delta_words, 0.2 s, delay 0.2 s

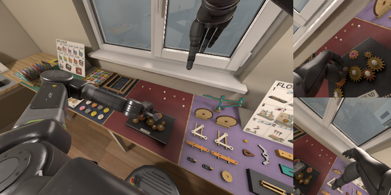R 137 143 300, 0 100 0, 40 0 92, 96, tips 15 -12 123, 21 106 124, 4 106 125, -13 107 122, -28 104 102. L -8 527 329, 0 100 1, -46 1 -89, 14, tips 15 -32 124, 24 -62 125, 6 -61 125, -10 -40 64, -22 -40 57. Camera 575, -2 74 67, 100 3 0

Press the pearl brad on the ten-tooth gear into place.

R right 0 tipaway 0 L right 9 up 9 away 14 open 1t500500500i500500500m501499500r500500502l500500502
